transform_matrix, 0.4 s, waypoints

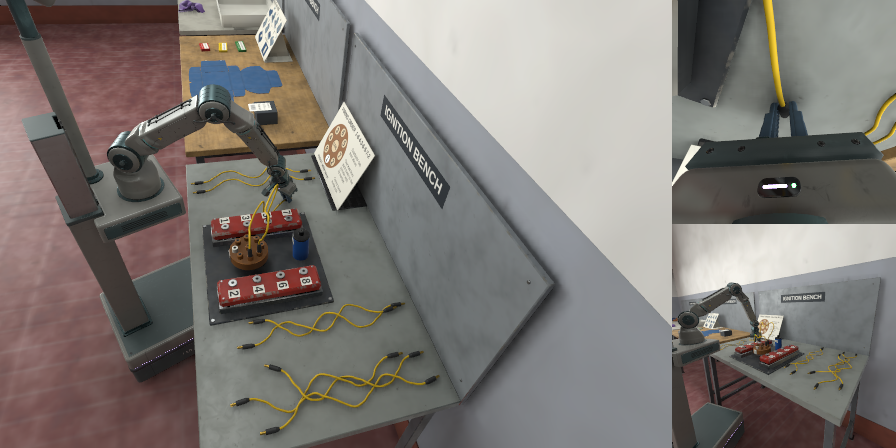R 572 -209 22, 28 10 -96, -32 95 0, 14. Base. Camera -128 -1338 1210, 47 53 -71, 80 -59 9
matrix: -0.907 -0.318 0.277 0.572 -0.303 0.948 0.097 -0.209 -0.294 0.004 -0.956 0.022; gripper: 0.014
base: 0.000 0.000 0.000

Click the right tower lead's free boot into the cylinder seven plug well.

matrix: -0.907 -0.318 0.277 0.572 -0.303 0.948 0.097 -0.211 -0.293 0.004 -0.956 0.035; gripper: 0.000
